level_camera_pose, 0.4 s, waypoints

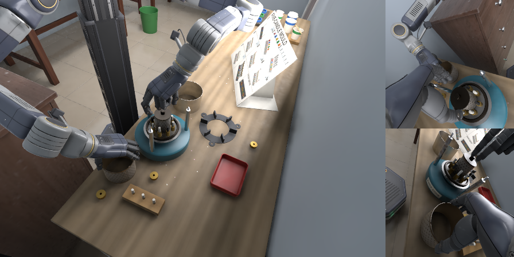R -179 579 337, 0 100 0, 81 0 59, 94, tips 14 -6 124, 21 104 125, 4 102 126, -13 98 121, -28 97 106. L -51 470 470, 0 100 0, 86 0 51, 69, tips 15 -4 124, 23 -89 126, 6 -89 125, -10 -40 66, -21 -39 60. Base. Camera 649, 8 77 63, 100 -10 0
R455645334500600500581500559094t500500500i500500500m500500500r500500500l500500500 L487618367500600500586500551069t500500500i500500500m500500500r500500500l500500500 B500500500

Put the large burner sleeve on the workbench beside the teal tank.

R455645334500600500581500559078t501530502i498486504m501488500r500498500l500502499 L487618368500600500586500551070
